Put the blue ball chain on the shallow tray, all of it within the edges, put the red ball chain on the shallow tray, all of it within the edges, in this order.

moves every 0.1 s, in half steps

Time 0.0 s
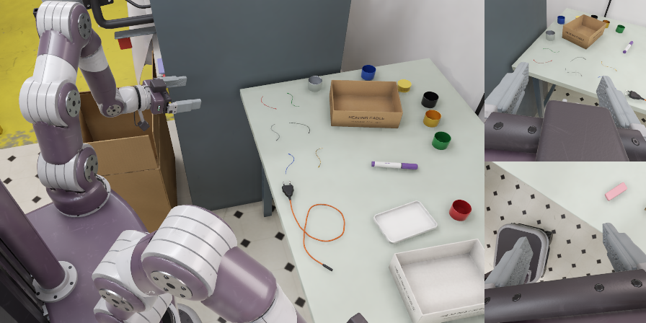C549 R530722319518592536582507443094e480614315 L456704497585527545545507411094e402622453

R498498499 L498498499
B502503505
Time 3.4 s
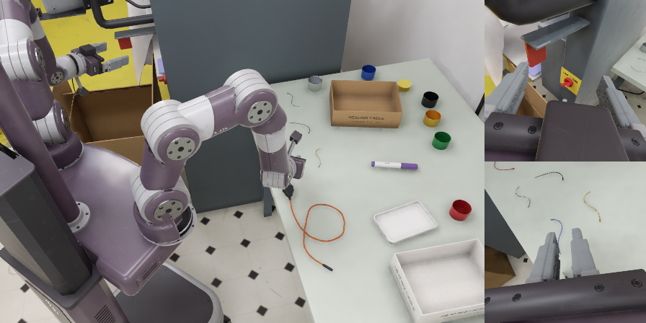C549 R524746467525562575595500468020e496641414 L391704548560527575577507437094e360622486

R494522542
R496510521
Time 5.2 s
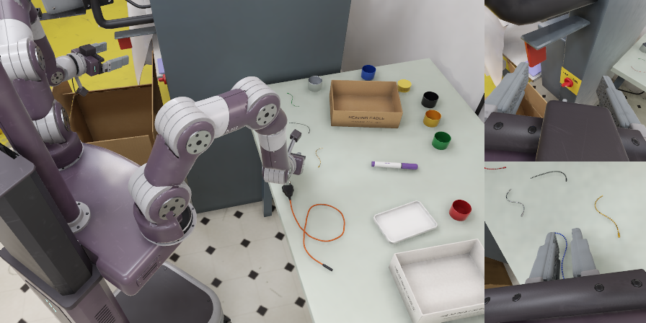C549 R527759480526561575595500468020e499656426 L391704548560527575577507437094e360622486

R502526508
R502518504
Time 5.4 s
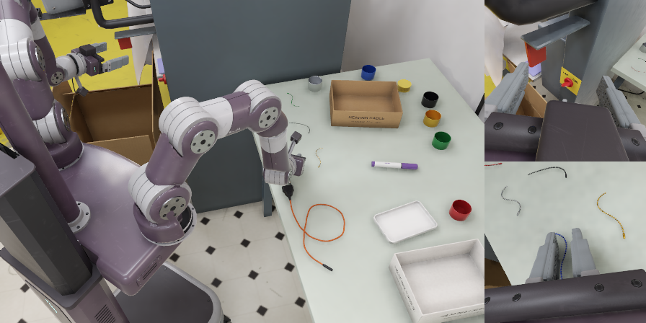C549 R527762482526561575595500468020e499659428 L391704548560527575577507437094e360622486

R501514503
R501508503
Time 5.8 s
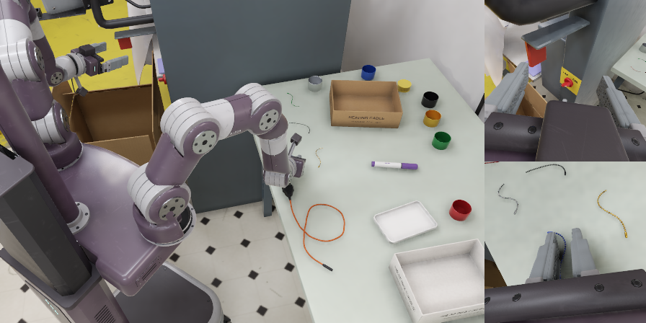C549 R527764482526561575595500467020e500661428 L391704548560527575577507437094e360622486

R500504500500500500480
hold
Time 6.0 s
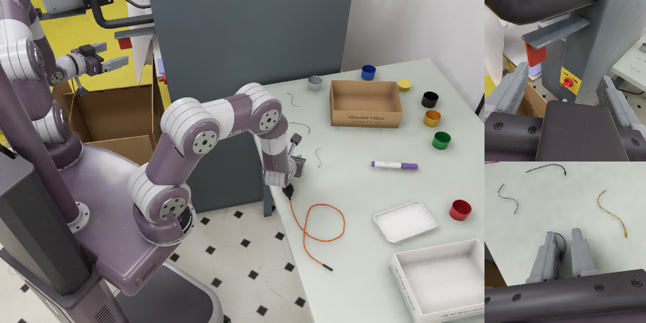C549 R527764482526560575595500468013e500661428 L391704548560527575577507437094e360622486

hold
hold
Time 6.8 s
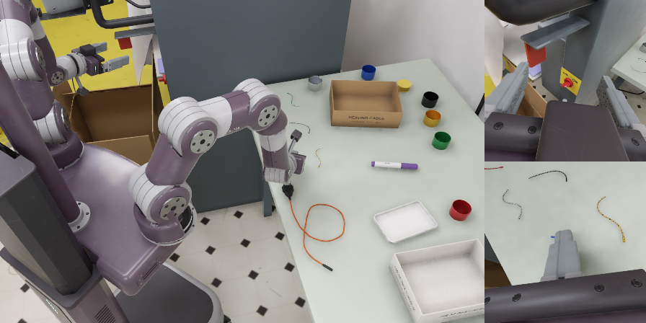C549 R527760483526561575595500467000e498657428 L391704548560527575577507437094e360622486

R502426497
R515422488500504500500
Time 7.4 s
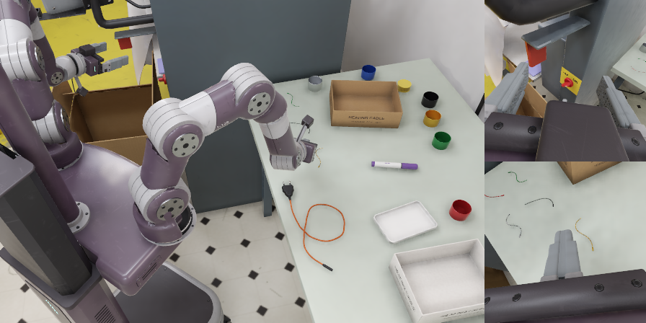C549 R536741476532560573591500460000e496642419 L391704548560527575577507437094e360622486

R539490470501510498500
R520494484500506500500
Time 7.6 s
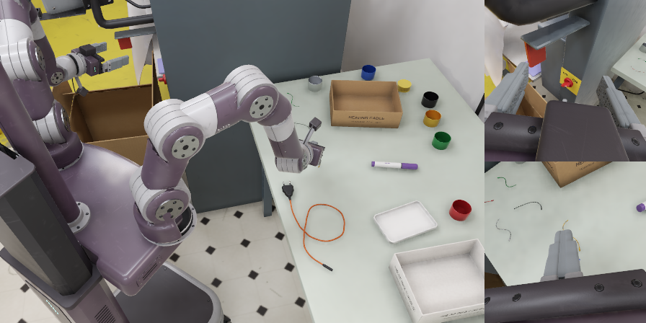C549 R541740472535560572590500456000e497641417 L391704548560527575577507437094e360622486

hold
hold
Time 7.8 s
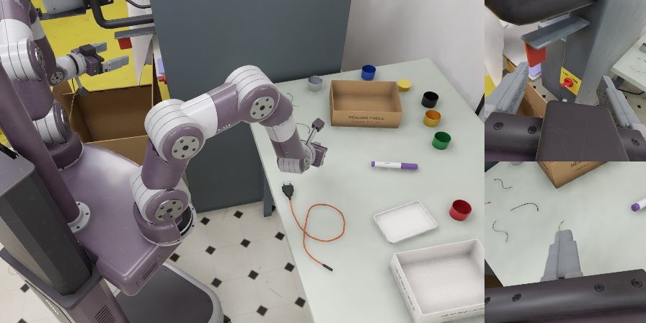C549 R542740472536560571589500455000e497641417 L391704548560527575577507437094e360622486

hold
hold
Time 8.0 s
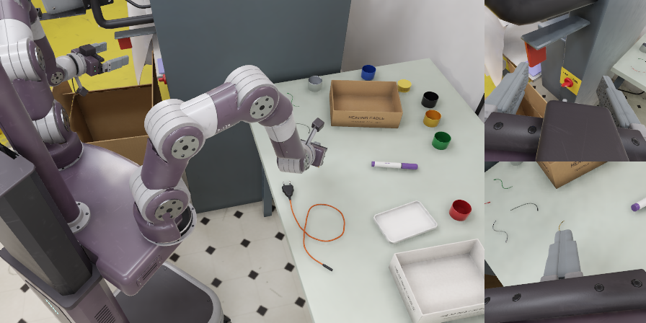C549 R542740472536560571589500455000e497641417 L391704548560527575577507437094e360622486

hold
R497498498
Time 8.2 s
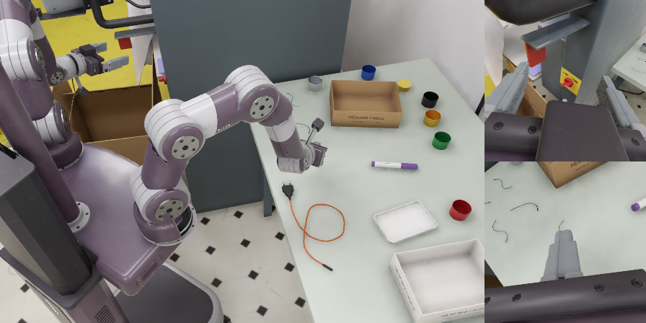C549 R542740472536560571589500455000e497641417 L391704548560527575577507437094e360622486

hold
hold
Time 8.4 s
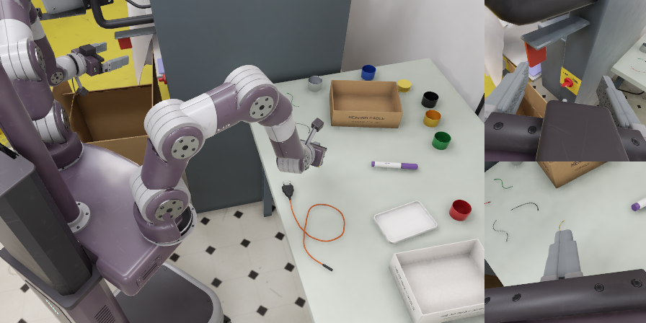C549 R541740472536560571589500455000e497641417 L391704548560527575577507437094e360622486

hold
hold
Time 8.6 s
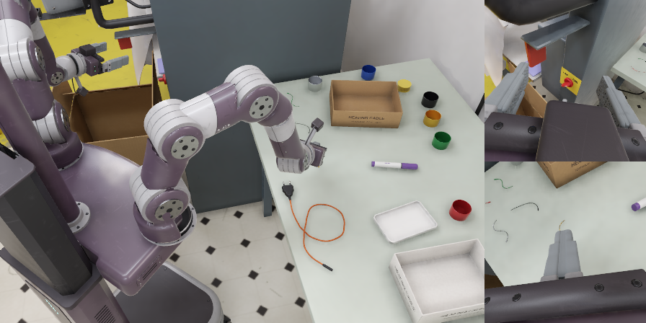C549 R541740472536560571589500455000e497641417 L391704548560527575577507437094e360622486

hold
hold
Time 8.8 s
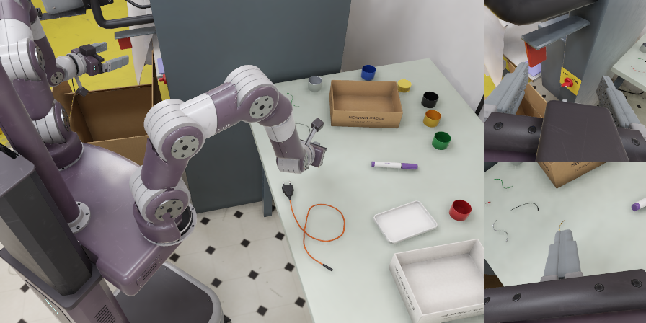C549 R541740472536560571589500455000e497641417 L391704548560527575577507437094e360622486

hold
hold
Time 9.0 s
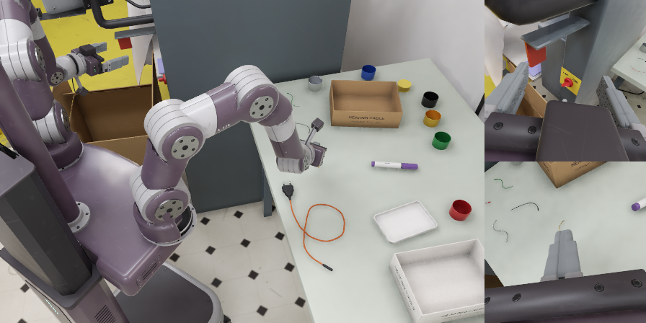C549 R541740472536560571589500455000e497641417 L391704548560527575577507437094e360622486

hold
hold
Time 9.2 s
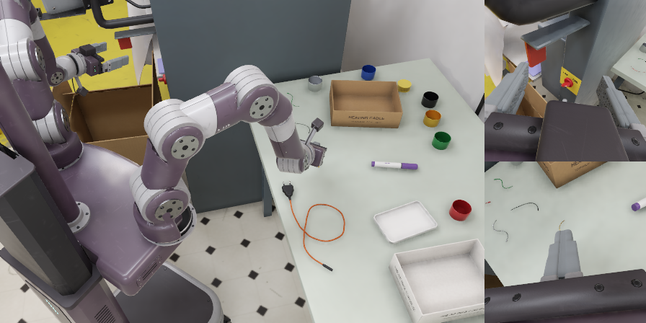C549 R541740472536560571589500455000e497641417 L391704548560527575577507437094e360622486

hold
R513498487501504498500
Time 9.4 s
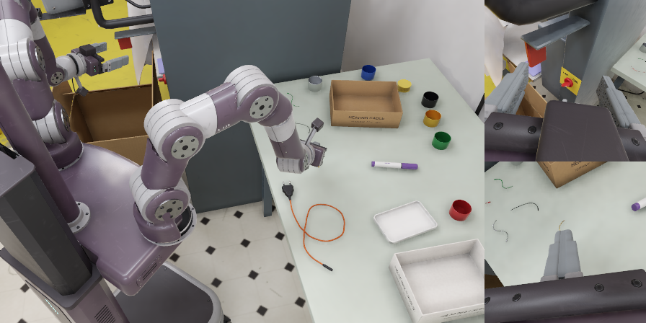C549 R541740472536560571589500455000e497641417 L391704548560527575577507437094e360622486

R531498475501508498500
R554496457501516498500
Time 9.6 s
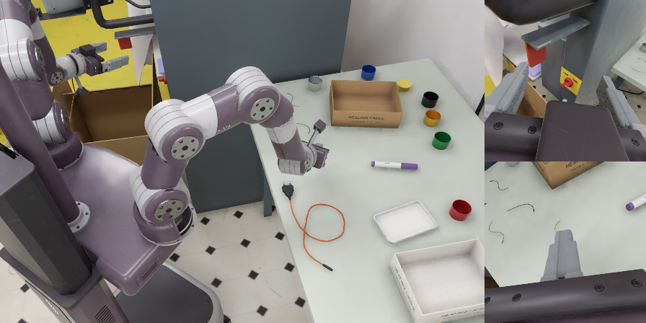C549 R544740470538560571588500453000e498641415 L391704548560527575577507437094e360622486

R570494443501520498500
R583494432501524498500
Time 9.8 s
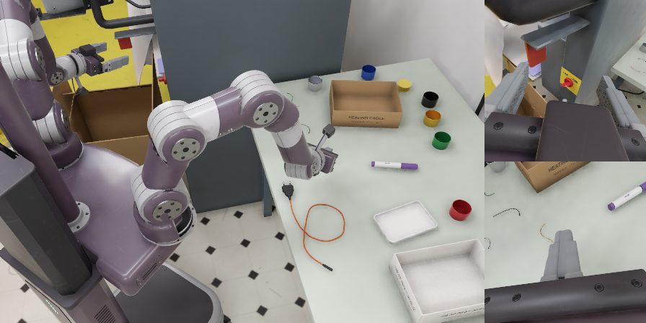C549 R552740464543559568585499447000e500642413 L391704548560527575577507436094e360622486

R589494429501526498500
R591494426501528498500
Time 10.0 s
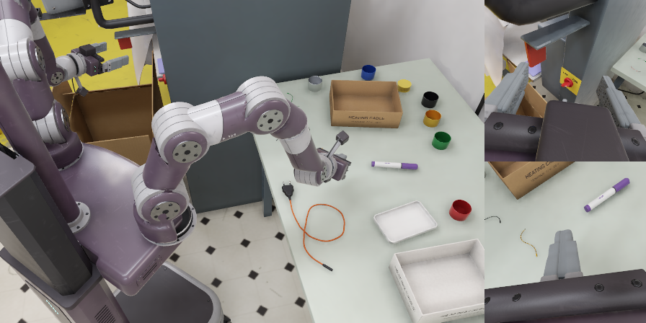C549 R561739457549559564580499439000e503643409 L391704548560527575577507436094e360622486

R591494426501528498500
R591492426501528498500
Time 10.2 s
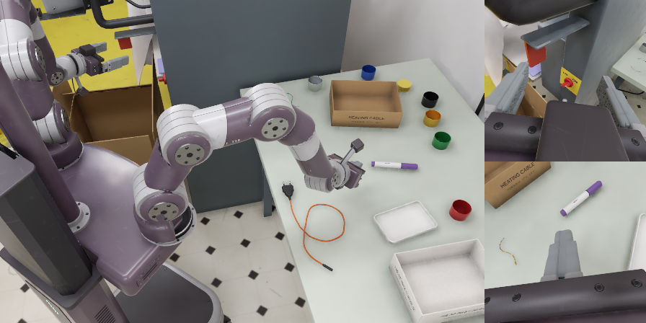C549 R571739450555558560573500432000e506644406 L391704548560527575577507436094e360622486

R590492425501528498500
R590492425501528498500
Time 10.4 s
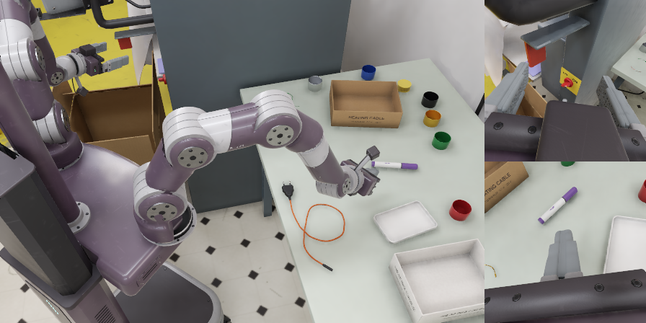C549 R578739444560558556568500427000e509646403 L391704548560527575577507436094e360622486

R591492426502528497500
R589496426502528497500
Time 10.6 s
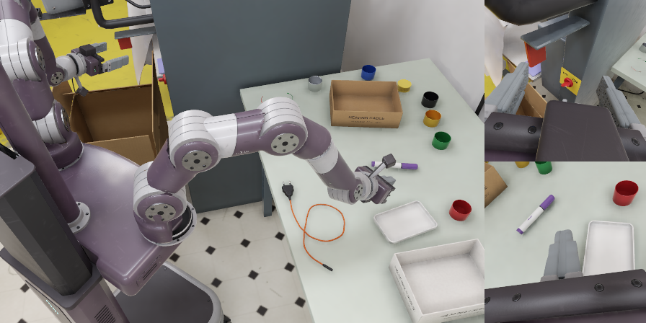C549 R590738435566557549559500419000e511648400 L391704548560527575577507436094e360622486

R584504430501526498500
R564526446501520498500
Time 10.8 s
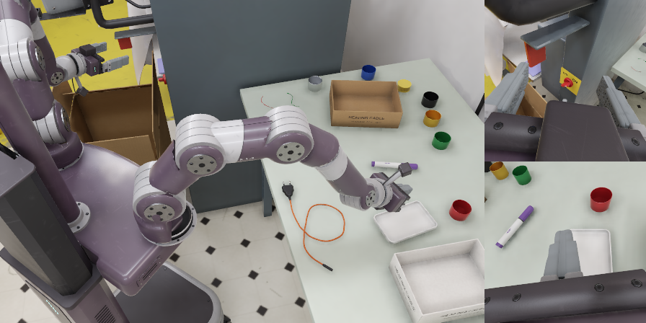C549 R599739428570557543552500414000e514652398 L391704548560527575577507436094e360622486

R539548466501514498500
R515554484
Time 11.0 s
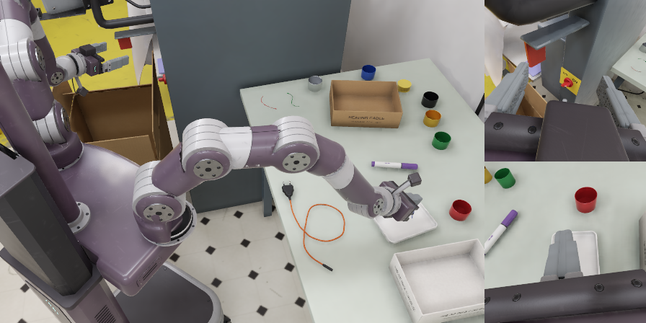C549 R603744424573556540548501412000e517657397 L391704548560527575577507436094e360622486

R506546494
R501538498
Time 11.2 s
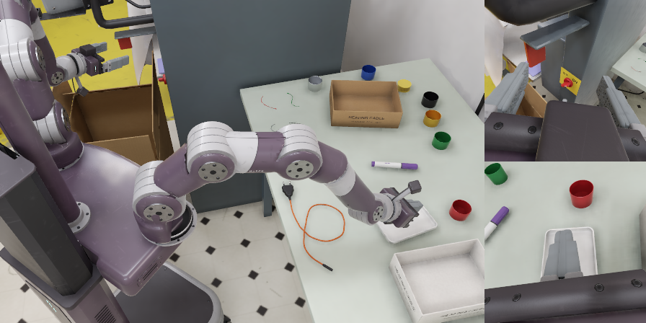C549 R604749424573556539547501412000e519662396 L391704548560527575577507436094e360622486

R500536500
R500534500
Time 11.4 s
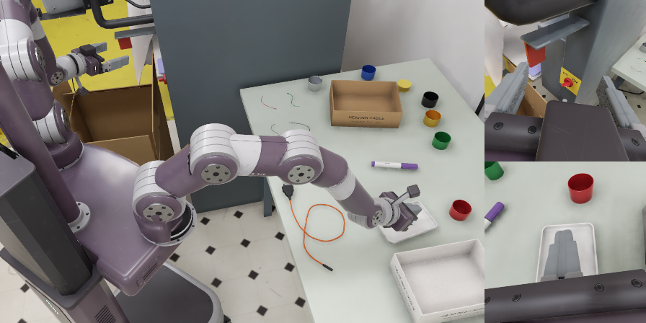C549 R604753424573556539547500412000e520665397 L391704548560527575577507437094e360622486

R502534501
R502530501
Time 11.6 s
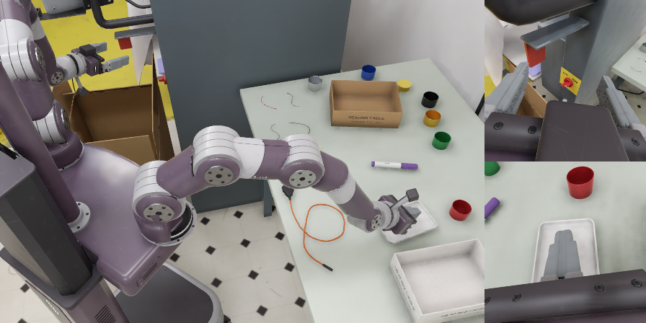C549 R605756424573556539547500412000e520669397 L391704548560527575577507437094e360622486

R500526500
R498516499
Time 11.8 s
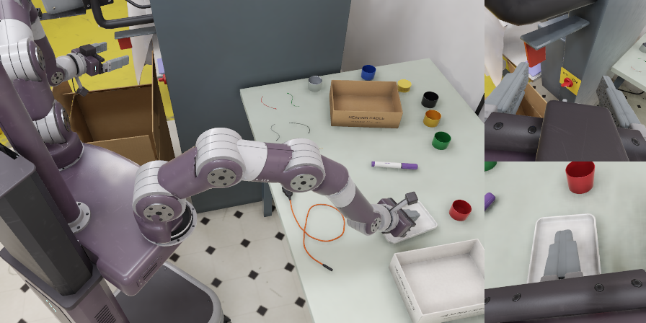C549 R605760424573556539547500412000e521672397 L391704548560527575577507437094e360622486

R498504499
hold
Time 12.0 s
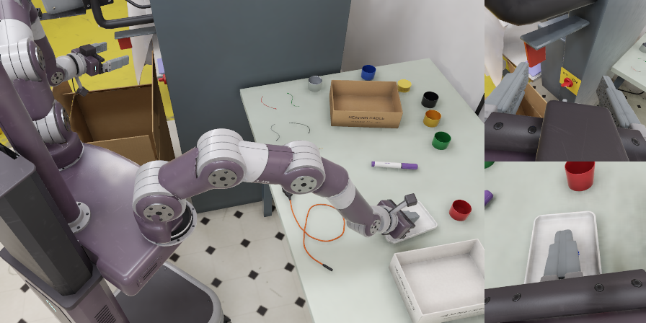C549 R605761424573556539547500412000e521673397 L391704548560527575577507437094e360622486

hold
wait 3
R497496501
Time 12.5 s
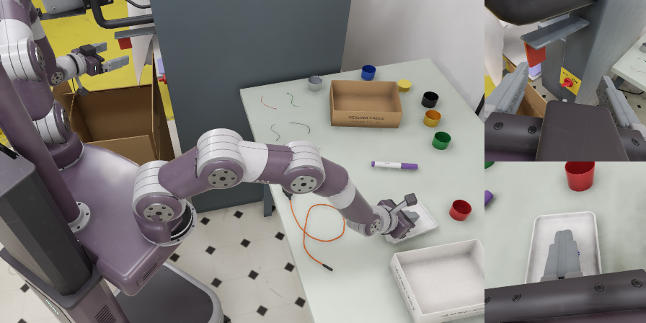C549 R605761424573556539547500412000e521673397 L391704548560527575577507437094e360622486

hold
hold
hold
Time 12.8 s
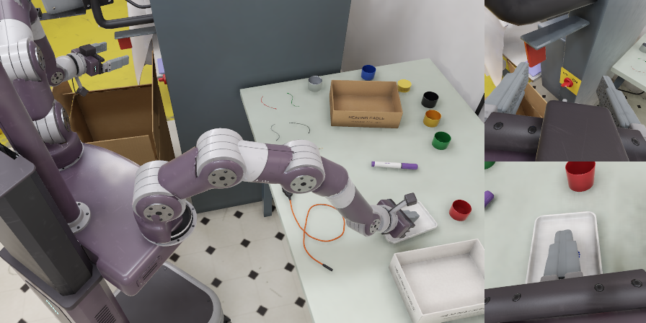C549 R605761424573556539547500412000e521672397 L391704548560527575577507437094e360622486

R500498500500500500520
hold
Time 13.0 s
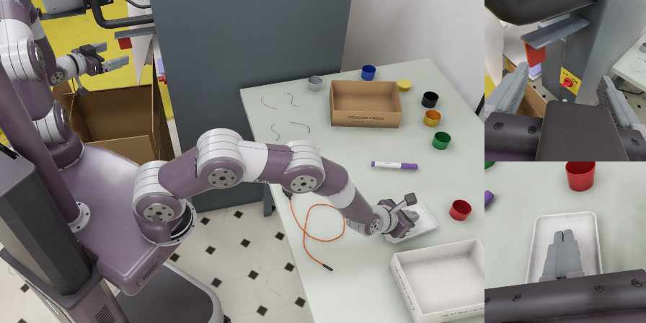C549 R605761424573556539547500412000e521673397 L391704548560527575577507437094e360622486

R498496499
hold
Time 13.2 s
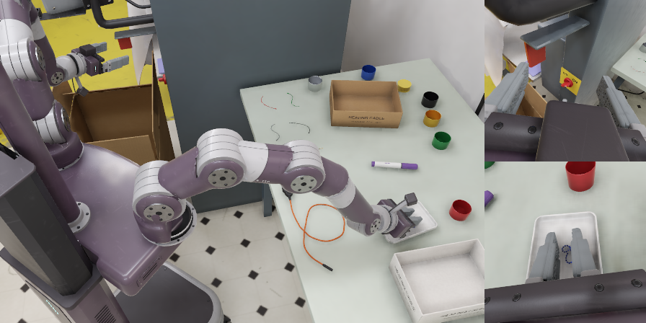C549 R605761424573556539547500412020e521673397 L391704548560527575577507437094e360622486

R497488501
R496474502
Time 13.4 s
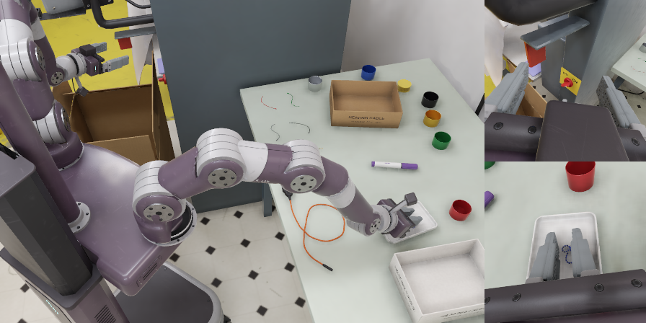C549 R605760424573556539547500411020e521672397 L391704548560527575577507437094e360622486

R489450510
R481426518500496500500
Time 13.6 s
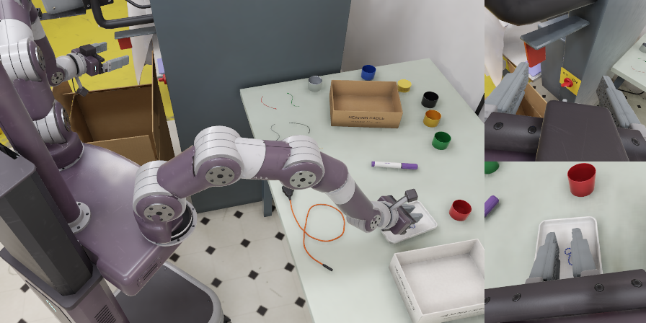C549 R604756425573556539546500411020e520668398 L391704548560527575577507437094e360622486

R466422537500490500500
R448438562500484500500
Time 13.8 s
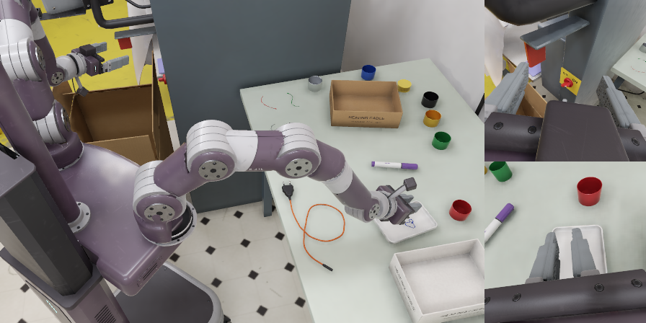C549 R601748428572556541549500413020e517660399 L391704548560527576577507437094e360622486

R433462581500476500500
R427484591500472500500
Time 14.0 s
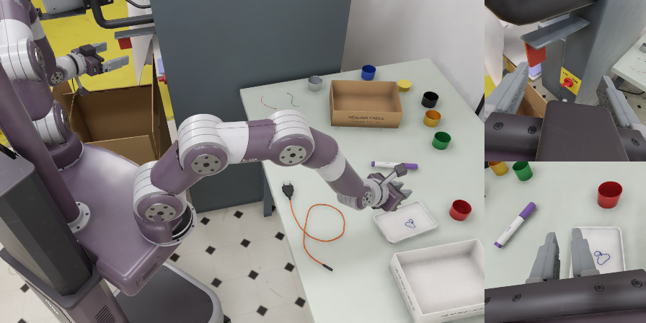C549 R595743436569556546555500417020e514655402 L391704548560527576577507437094e360622486

R423496593500470500500
R423500593500468500500
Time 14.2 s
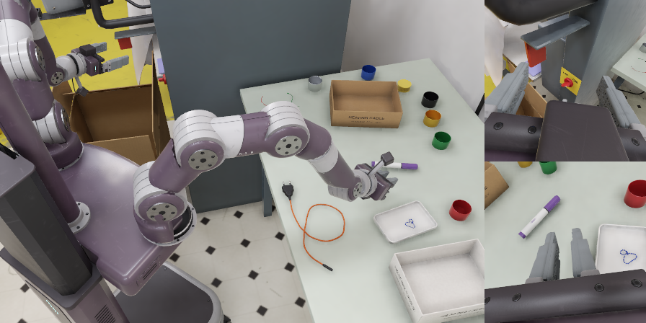C549 R587743446564556552563500423020e512653405 L391704548560527576577507437094e360622486

R423500593503468499500
R419502591502468501500
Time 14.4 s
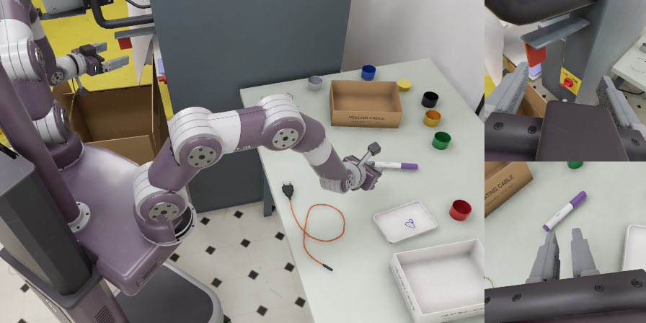C549 R581743453560556558570499428020e510652409 L391704548560527576577507437094e360622486

R419500591502468501500
R419500591500468500500e490494541 Le501500498
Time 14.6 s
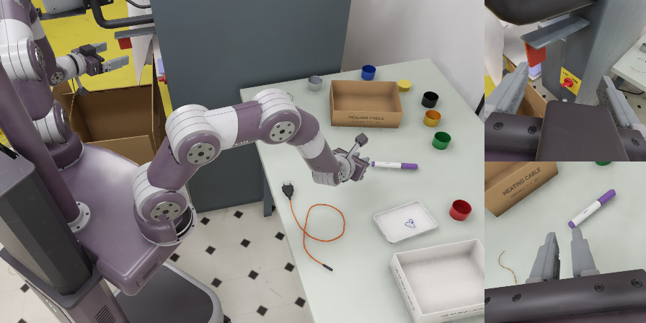C549 R571743465551556565579500438020e508651413 L391704548560527576577507437094e360622486

R421500592501468498500
R419500591503468499500
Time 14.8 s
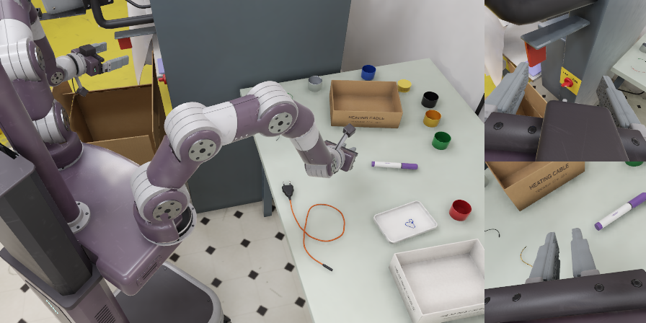C549 R563743474544556570585499447020e506651418 L391704548560527575577507437094e360622486

R417500591502466501500
R418500590502466501500
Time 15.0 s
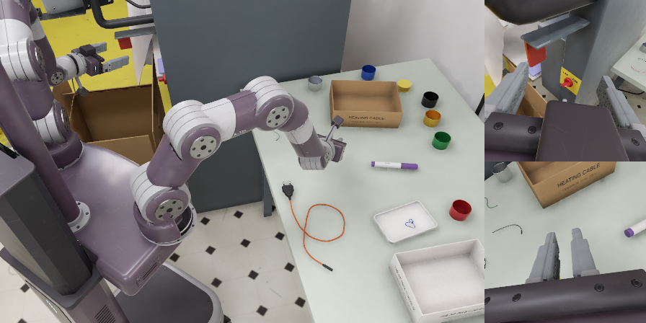C549 R555744483536555575590500457020e504651422 L391704548560527575577507437094e360622486

R420500589500468500500
R420500589500468500500
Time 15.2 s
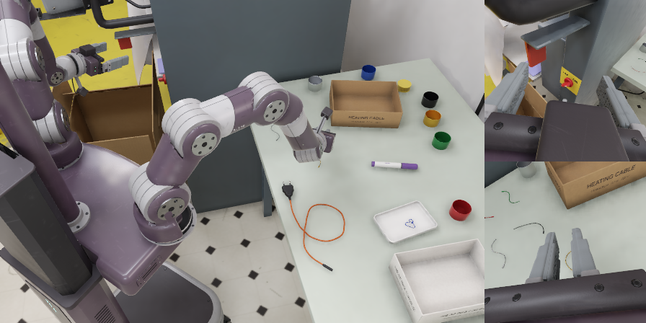C549 R547744493527555579595500467020e502651426 L391704548560527575577507437094e360622486

R418500590502468501500
R417500587502468501500
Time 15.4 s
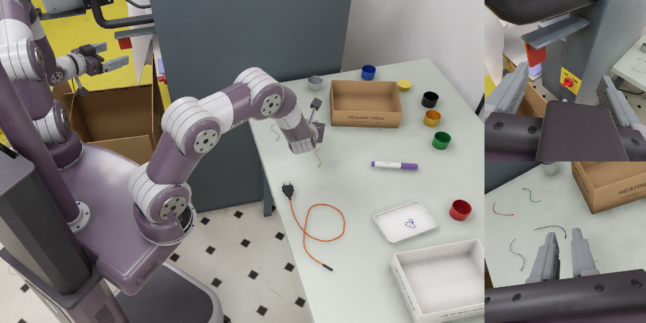C549 R538744502518555581598500478020e500652431 L391704548560527575577507437094e360622486

R417498587503468499500
R418500585501468498500
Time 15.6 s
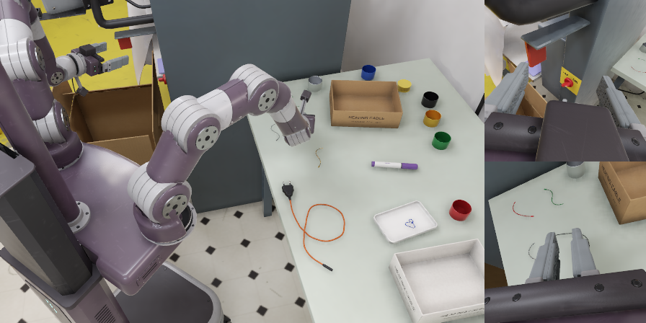C549 R530744511509555583599500489020e498654436 L391704548560527575577507437094e360622486

R420502586500470500500
R421506585500472500500
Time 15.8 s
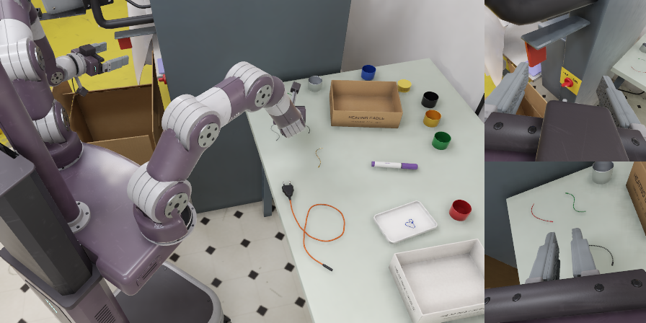C549 R522745520501555583600500499020e495656441 L391704548560527576577507437094e360622486

R423514581502478501500
R430524574502484501500
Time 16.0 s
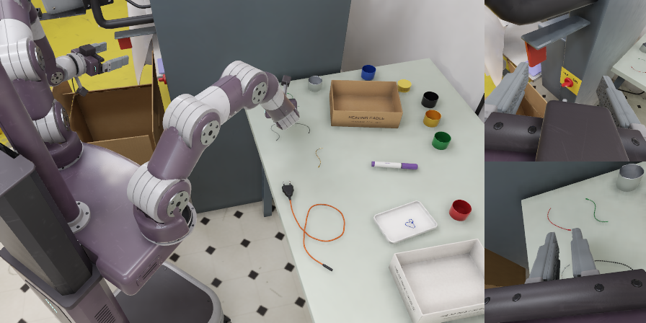C549 R514746529494555583600500508020e492659446 L391704548560527575577507437094e360622485

R443528561
R460524543501496498500
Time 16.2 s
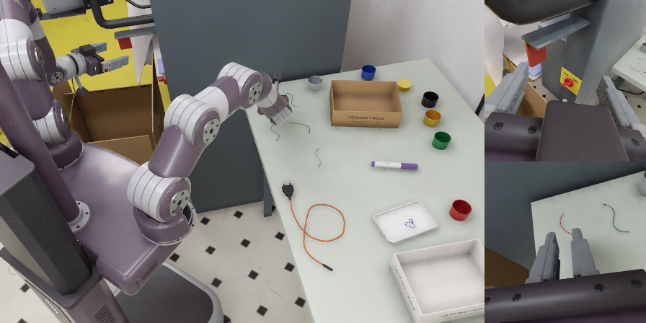C549 R508749536491555583599500511020e490663450 L391704548560527575577507437094e360622485

R475516524
hold
